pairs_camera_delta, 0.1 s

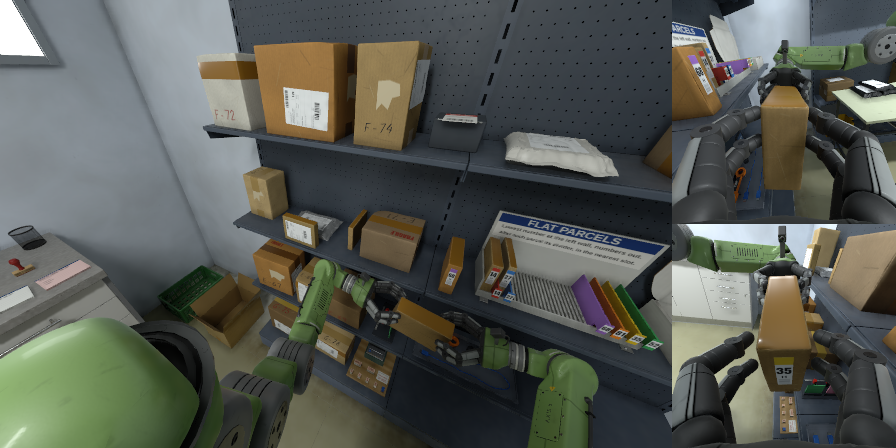R 309 314 645, -81 -7 57, 49 -62 62, 65, tips 18 -40 146, 18 41 146, -18 41 147, -18 -40 146. L 190 257 684, 88 37 -31, -48 62 -61, 47, tips 18 31 146, 18 -31 146, -18 -31 146, -18 31 146. Base. Head 28 34. Camera 1655, 0 -82 -57

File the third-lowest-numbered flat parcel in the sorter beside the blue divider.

R: position x=-2 y=+0 z=+1 rotation rx=+0.0 ry=+0.1 rz=+0.1 grip=+1 thumb thumb_x=+0 thumb_y=+0 thumb_z=+0 index index_x=+0 index_y=+1 index_z=+0 middle middle_x=+0 middle_y=+1 middle_z=+0 ring ring_x=+0 ring_y=-1 ring_z=+0 | L: position x=+0 y=-1 z=-1 rotation rx=-0.1 ry=+0.1 rz=-0.2 grip=-15 thumb thumb_x=+0 thumb_y=-9 thumb_z=-2 index index_x=+0 index_y=+13 index_z=-3 middle middle_x=+0 middle_y=+12 middle_z=-2 ring ring_x=+0 ring_y=-12 ring_z=-3 | base forward=+0 left=+0 turn_left=+0.0 | head pan=-0.1 tilt=+0.0
